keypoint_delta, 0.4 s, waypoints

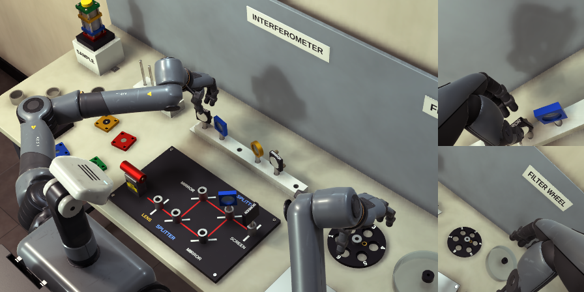R 194 1246 906, 0 100 0, 70 0 72, 96, tips 17 -13 122, 29 106 123, 6 107 125, -18 107 121. L -150 1429 1504, 1 100 0, -58 1 -81, 25, tips 16 -25 124, 25 -67 125, 6 -68 125, -13 -40 67. Base. Camera 2424, -6 73 68, 100 8 0

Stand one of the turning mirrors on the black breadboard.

R500499500 L499510510501500500496500503t500500500i500500500m500500500r500500500 B500500500
